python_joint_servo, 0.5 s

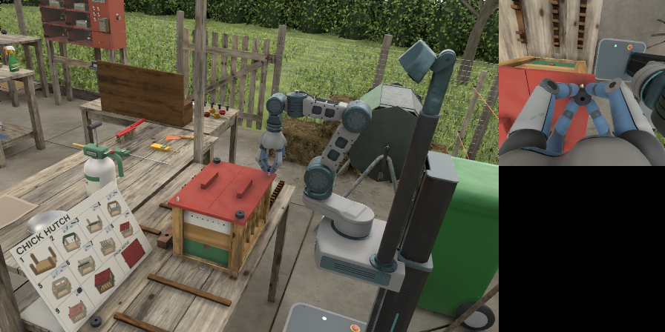R joints 19 -20 -27 125 -1 82 -138, 418 -50 279, 0 0 -100, -77 64 0, 23, tips 0 -20 157, 22 0 157, 0 21 158, -20 0 157. Torso joints 585. Base. Camera 102 1245 950, 26 -85 -45, -94 -33 8
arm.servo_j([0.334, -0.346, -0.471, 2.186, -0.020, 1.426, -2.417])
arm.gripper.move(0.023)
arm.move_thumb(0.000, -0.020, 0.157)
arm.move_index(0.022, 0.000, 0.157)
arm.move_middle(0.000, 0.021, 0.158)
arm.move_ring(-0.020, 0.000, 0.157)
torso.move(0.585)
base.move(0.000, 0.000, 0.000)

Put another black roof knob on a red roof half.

arm.servo_j([0.347, -0.349, -0.467, 2.220, -0.014, 1.388, -2.432])
arm.gripper.move(0.008)
arm.move_thumb(0.000, 0.005, 0.143)
arm.move_index(-0.017, 0.001, 0.130)
arm.move_middle(0.002, -0.018, 0.131)
arm.move_ring(0.016, 0.001, 0.132)
